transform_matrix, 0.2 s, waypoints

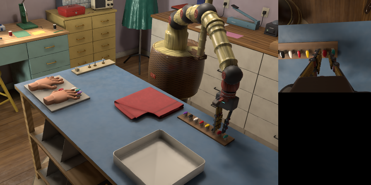R 305 757 860, 0 0 -100, -17 98 0, 24. Camera 1234 1490 1661, -47 -74 -49, -85 52 3
matrix: -0.985 -0.174 0.002 0.305 -0.174 0.985 -0.005 0.757 -0.001 -0.005 -1.000 0.860; gripper: 0.024

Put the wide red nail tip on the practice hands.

matrix: -0.985 -0.174 0.003 0.305 -0.174 0.985 -0.002 0.757 -0.003 -0.003 -1.000 0.849
